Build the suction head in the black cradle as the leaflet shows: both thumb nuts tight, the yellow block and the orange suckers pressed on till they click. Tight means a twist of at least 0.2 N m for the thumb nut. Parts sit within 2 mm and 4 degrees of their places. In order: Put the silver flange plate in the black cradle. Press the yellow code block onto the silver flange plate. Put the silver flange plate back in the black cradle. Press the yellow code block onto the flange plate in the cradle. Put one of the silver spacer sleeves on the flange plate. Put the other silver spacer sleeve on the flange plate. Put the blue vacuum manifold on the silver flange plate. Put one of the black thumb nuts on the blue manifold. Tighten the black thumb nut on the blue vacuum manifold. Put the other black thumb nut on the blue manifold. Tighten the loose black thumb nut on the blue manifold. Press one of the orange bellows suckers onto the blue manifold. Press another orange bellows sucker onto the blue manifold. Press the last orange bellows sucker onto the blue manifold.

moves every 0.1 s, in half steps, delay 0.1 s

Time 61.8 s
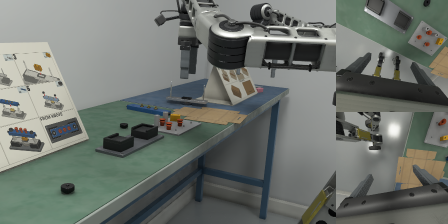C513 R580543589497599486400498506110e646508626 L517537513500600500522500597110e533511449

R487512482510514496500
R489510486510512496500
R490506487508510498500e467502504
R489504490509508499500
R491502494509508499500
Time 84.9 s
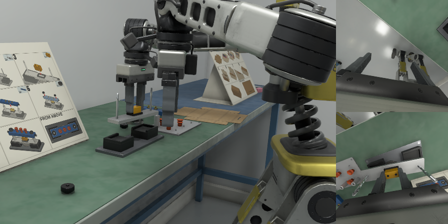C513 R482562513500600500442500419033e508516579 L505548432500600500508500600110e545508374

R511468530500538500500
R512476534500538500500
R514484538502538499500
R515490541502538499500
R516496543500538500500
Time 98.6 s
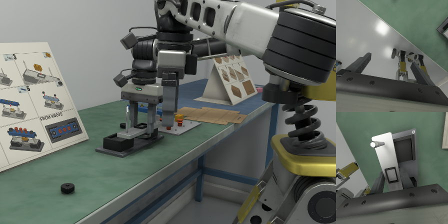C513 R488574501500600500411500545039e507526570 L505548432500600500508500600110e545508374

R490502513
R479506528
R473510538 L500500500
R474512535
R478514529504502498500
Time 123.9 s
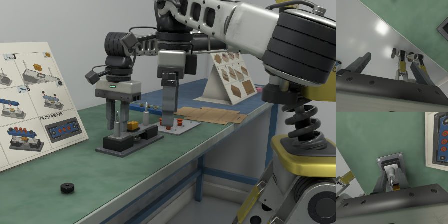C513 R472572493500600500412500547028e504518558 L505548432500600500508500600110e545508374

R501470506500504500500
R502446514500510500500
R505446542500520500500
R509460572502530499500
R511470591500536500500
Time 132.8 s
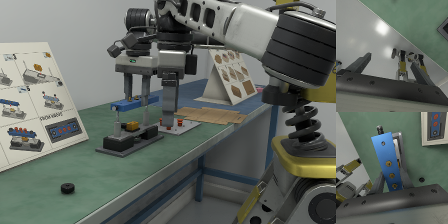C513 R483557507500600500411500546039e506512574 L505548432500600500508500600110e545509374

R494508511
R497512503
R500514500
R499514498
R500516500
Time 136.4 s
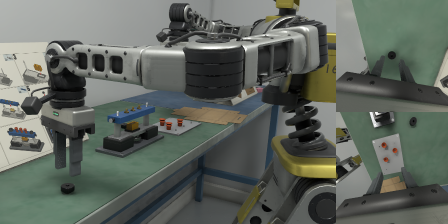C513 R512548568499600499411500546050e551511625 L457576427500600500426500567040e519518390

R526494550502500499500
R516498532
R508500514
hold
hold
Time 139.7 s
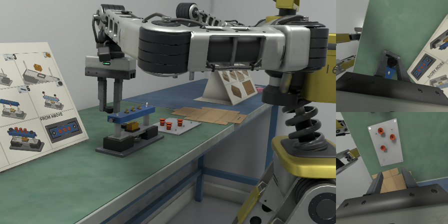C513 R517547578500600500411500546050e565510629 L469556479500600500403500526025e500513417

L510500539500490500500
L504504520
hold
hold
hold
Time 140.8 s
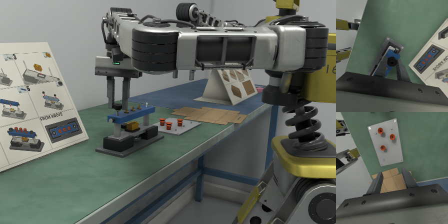C513 R517547578500600500411500546050e565510629 L472558493500600499401500516025e497514427

L500514500e501502497
L500510500e501502497
hold
hold
hold
L500502500500544500500
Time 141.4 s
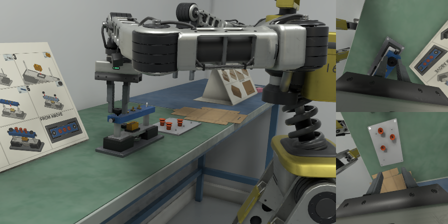C513 R517547578500600500411500546050e565509629 L472560493500600500401500516025e497514426

L500502500500588500500
L500502500500606500500
L500502500500606500500
L500502500500606500500e500492496
Re501500497 L500502500500606500500
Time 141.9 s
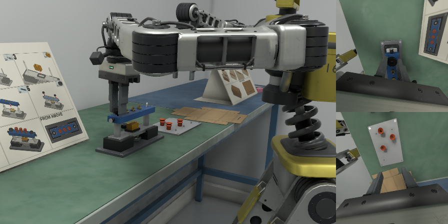C513 R517547578500600500411500546050e565509629 L472560493500600500436500577025e497515426

L500502500500606500500
L500502500500606500500
L500502500500606500500
L500502500500606500500
L500502500500606500500
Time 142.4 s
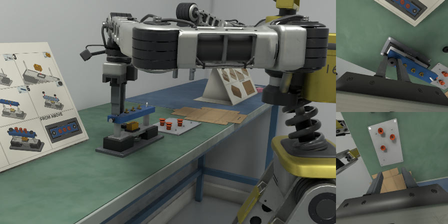C513 R517547578500600500411500546050e565509629 L472560493500600500530500595025e497513426

L500502500500606500500
L500502500500606500500e499494503
L500502500500606500500
L500502500500606500500
L500502500500606500500
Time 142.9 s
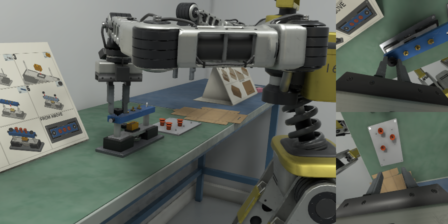C513 R517547578500600500411500546050e565509629 L472561493500600500596500527025e497513426

L500502500500606500500
L500502500500608500500e499496503
L500502500500608500500
L500502500500606500500
L500502500500606500500
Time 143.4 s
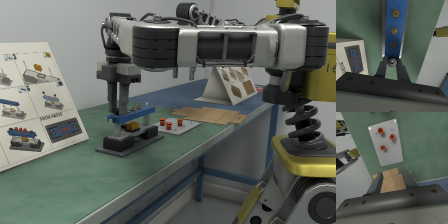C513 R517547578500600500411500546050e565509629 L472561493500600500575500433025e497513426

L500502500500606500500e499494503
L500502500500606500500
L500502500500606500500
L500502500500606500500
L500502500500606500500
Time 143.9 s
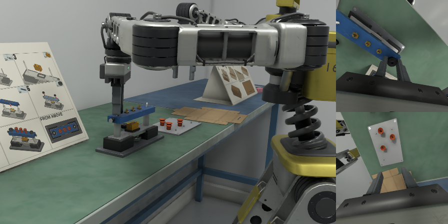C513 R517547578500600500411500546050e565509629 L472561493500600500495500400025e497512426

L500502500500606500500
L500502500500598500500e500494496
L500502500500562500500
L500502500500524500500
hold
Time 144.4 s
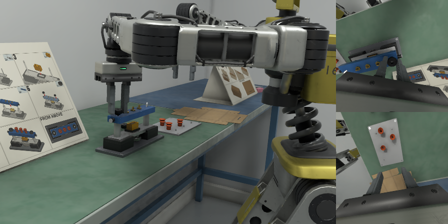C513 R517548578500600500411500546050e565510629 L472561493500600500415500447025e497512426

hold
L500502500500498500514
L500502500500498500509
hold
hold
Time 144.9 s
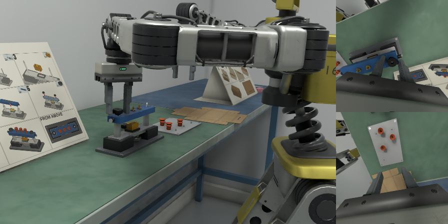C513 R517547578500600500411500546050e565510629 L472561493500600500414500448034e497512426

L500498500500492500500
L500500500500454500500
L500500500500414500500
L500502500500394500500
L500502500500390500500
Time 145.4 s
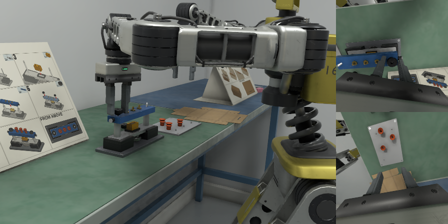C513 R517547578500600500411500546050e565510629 L472561493500600500436500423034e497512426

L500500500500390500500e500496500
L500498500500390500500
L500500500500390500500
L500502500500390500500
L500500500500390500500
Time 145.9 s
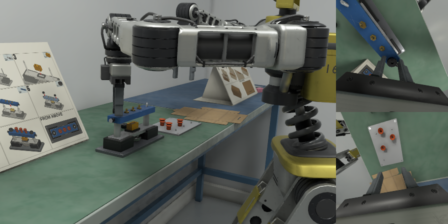C513 R517547578500600500411500546050e565509629 L472561493500600500533500406034e497513426

L500500500500390500500e499496503
L500500500498392501500
L500500500500392500500
L500500500500390500500
L499500498500390500500e499500503
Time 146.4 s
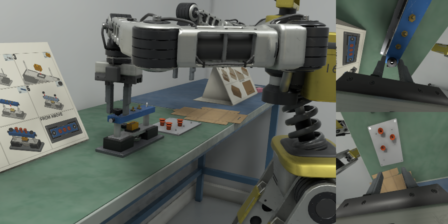C513 R517547578500600500411500546050e565509629 L472561493500600500598500479034e497513426

L500500500500390500500
L500500500500390500500
L500500500500390500500e500502500
L500500500500390500500
L500500500500390500500
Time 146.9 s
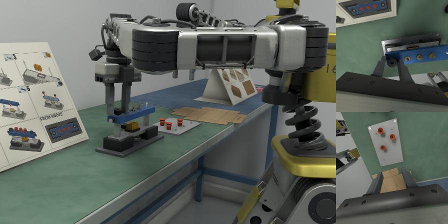C513 R517547578500600500411500546050e565509629 L472561493500600500568500574034e497514426

L502500499500390500500e500500500
L500500500502390499500
R500500500 L500500500502390499500
L500500500500390500500e500502500
L500500500500392500500
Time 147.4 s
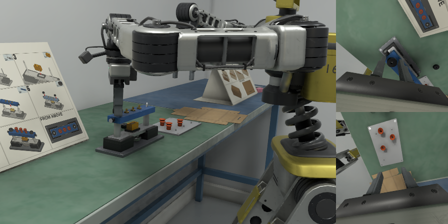C513 R517547578500600500411500546050e565509629 L472561493500600500471500596034e497515426

L501500502500392500500
L500500500500398500500e499498503
L500500500500436500500
L500500500500476500500
L500500500
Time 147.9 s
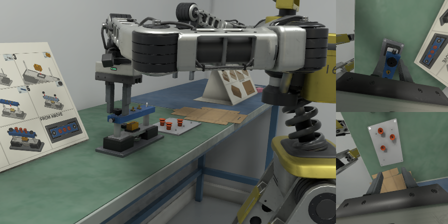C513 R517547578500600500411500546050e565510629 L472561493500600500408500539034e497515426

L500500500500500500466
hold
hold
hold
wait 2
L500500500500546500500
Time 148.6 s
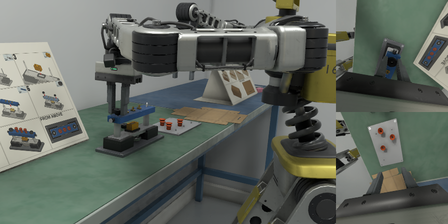C513 R517547578500600500411500546050e565510629 L472561493500600500407500537024e497515426

L500500500500592500500
L500500500500610500500
L500500500500610500500e500496500
L500500500500610500500
L500500500500610500500
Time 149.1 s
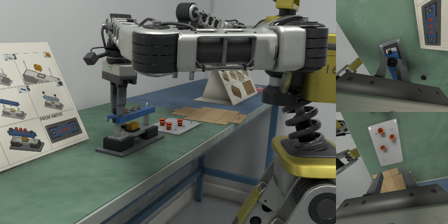C513 R517547578500600500411500546050e565509629 L472561493500600500457500590024e497514426

L500500500500610500500
L500500500500610500500e500494500
L500500500500610500500
L500500500500610500500
L500500500500610500500
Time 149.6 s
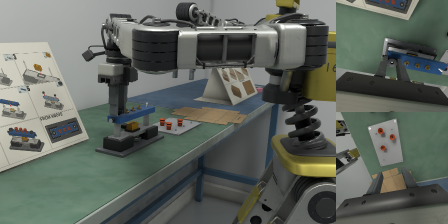C513 R517547578500600500411500546050e565509629 L472561493500600500555500583024e497514426

L500500500500610500500e500494496
L500500500500610500500
L500500500500610500500
L500500500500610500500
L500498500500610500500e501494497
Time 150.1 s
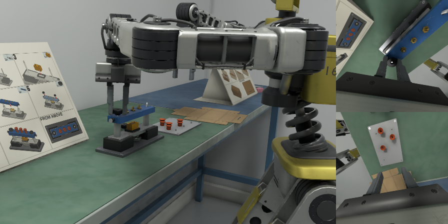C513 R517547578500600500411500546050e565510629 L472561493500600500600500506024e497513426

L500498500500610500500
L500498500500610500500
L500498500500610500500
L500498500500610500500e500496500
L500498500500610500500
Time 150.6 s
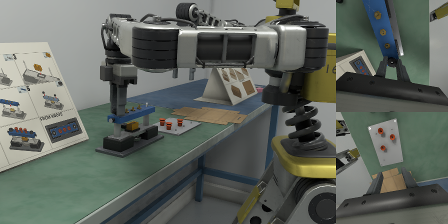C513 R517547578500600500411500546050e565509629 L472561493500600500547500412024e497513426

L500498500500610500500
L500498500500610500500
L500498500500610500500e500496500
L500498500500610500500
L500498500500602500500
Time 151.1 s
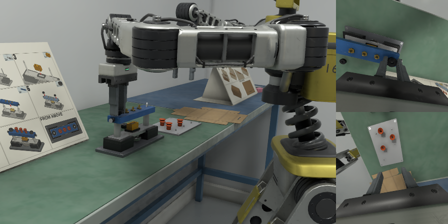C513 R517547578500600500411500546050e565509629 L472561493500600500449500414024e497513426

L500498500500564500500
hold
L500498500500504500500
hold
hold
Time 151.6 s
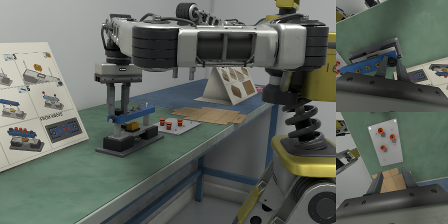C513 R517547578500600500411500546050e565509629 L472561493500600500414500449024e497513426

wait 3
L500496500
hold
hold
L500496500500500500515
L500496500500500500510
hold
hold
L502502499500474500500
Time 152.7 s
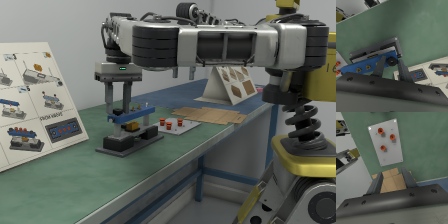C513 R517547578500600500411500546050e565509629 L472561493500600500414500449034e497512426

Re502500499 L502502499500432500500e499496498
L500502500500402500500
L500500500500392500500
L500500500500390500500
L500500500500390500500e500500500
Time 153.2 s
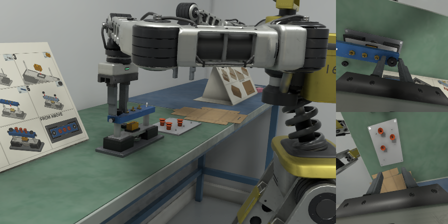C513 R517547578500600500411500546050e565509629 L472561493500600500452500412034e497512426

L500500500500390500500
L500500500500390500500
L500502500500390500500e499498503
L500502500500390500500
L500500500500390500500
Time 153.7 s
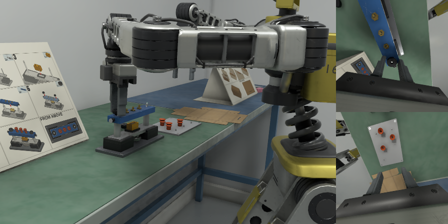C513 R517547578500600500411500546050e565509629 L472561493500600500560500420034e497513426

L500498500500390500500
L500500500500390500500e500500500
L500500500500390500500
L500500500500390500500
L500500500500390500500e500500500
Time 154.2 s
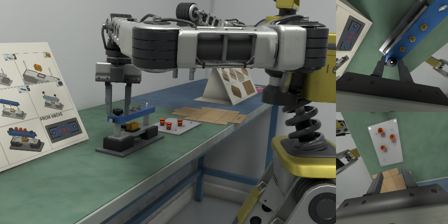C513 R517547578500600500411500546050e565509629 L472561493500600500599500510034e497513426

L500500500500390500500
L500500500500390500500
L500502500502390499500e500502500
L500500500502390499500
L499500498500390500500
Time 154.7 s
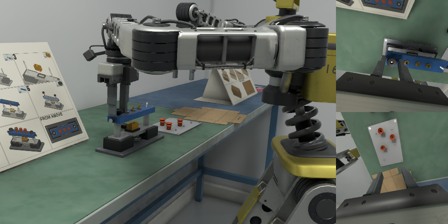C513 R517547578500600500411500546050e565509629 L472561493500600500542500591034e497514426

L500500500500392500500
L500500500500392500500e499498503
L500500500500390500500
L500500500500390500500
L500500500500390500500
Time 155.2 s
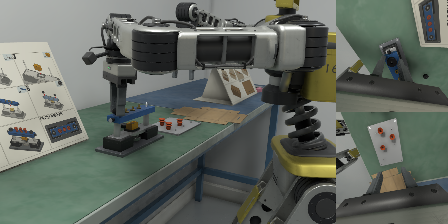C513 R517547578500600500411500546050e565509629 L472561493500600500444500583034e497514426

L500500500500414500500e501500497
Re496506500 L500500500500458500500
hold
hold
L500498500500502500466
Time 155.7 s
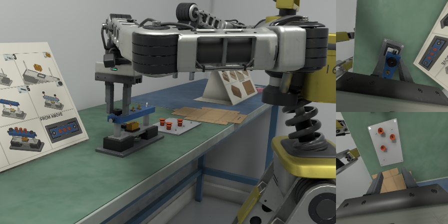C513 R517547578500600500411500546050e565510629 L472561493500600500407500537034e497515426

hold
L500500500500500500500
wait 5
L500502500
hold
hold
L500502500500546500500
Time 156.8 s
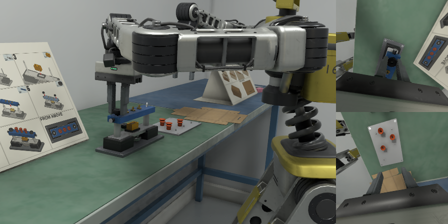C513 R517547578500600500411500546050e565509629 L472561493500600500407500537023e497515426

L500502500500592500500e501496497
L500502500500608500500
L500502500500608500500
L500502500500610500500
L500502500500610500500e500494496
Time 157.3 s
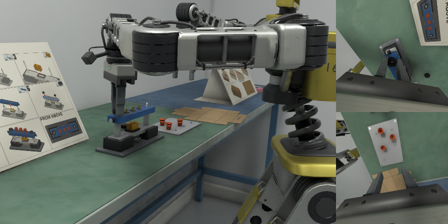C513 R517547578500600500411500546050e565509629 L472561493500600500466500594023e497514426

L500502500500610500500
L500502500500610500500
L500502500500610500500
L500502500500610500500e500496500
L500502500500610500500
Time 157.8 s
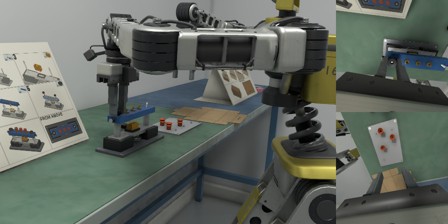C513 R517547578500600500411500546050e565510629 L472561493500600500563500577023e497514426

L500502500500610500500
L500502500500610500500
L500502500500610500500e499494503
L500502500500610500500
L500502500500610500500
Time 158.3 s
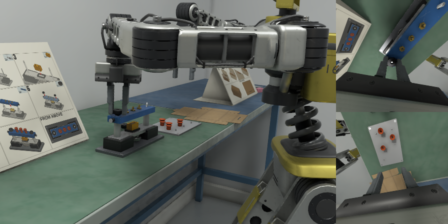C513 R517547578500600500411500546050e565509629 L472561493500600500599500485023e497513426

L500502500500608500500
L500502500500608500500
L500502500500610500500e500496500
L500502500500610500500
L500502500500610500500
